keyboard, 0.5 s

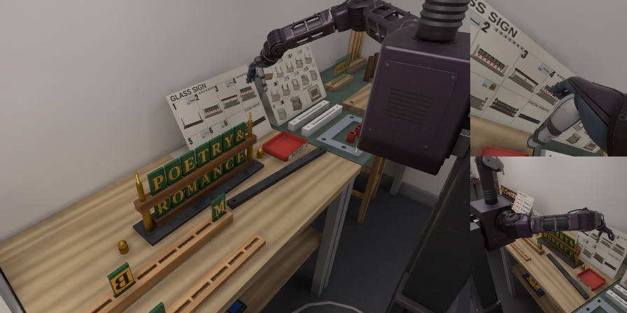R 74 478 1136, 2 100 0, -55 1 84, 81, tips 13 -11 103, 18 89 104, 3 89 105, -10 89 102, -23 81 89. Base. Camera 729, -1 58 82, 100 1 0

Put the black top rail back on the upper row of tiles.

> d15 f30 s42 k1 q2 j2 x28 thumb 0 20 2 index 0 -19 1 middle 0 -18 0 ring 0 -19 0 little 0 -16 5
